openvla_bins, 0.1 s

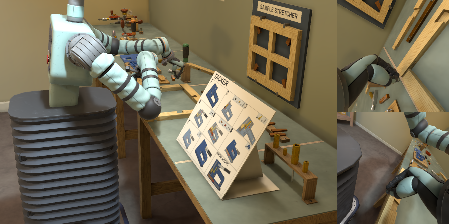R -169 -93 1888, -25 92 30, -26 -36 90, 0, tips 12 34 104, 18 42 105, 3 40 105. L 46 -181 2110, -7 80 59, -96 11 -27, 0, tips 12 -35 104, 18 -42 105, 4 -41 105. Base. Camera 693, 0 -93 -37

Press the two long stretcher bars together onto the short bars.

127 131 128 128 128 128 0 128 128 128 128 128 128 128 128 128 129 129 126 128 132 130 1 128 128 128 128 128 128 128 128 128 128 128 128
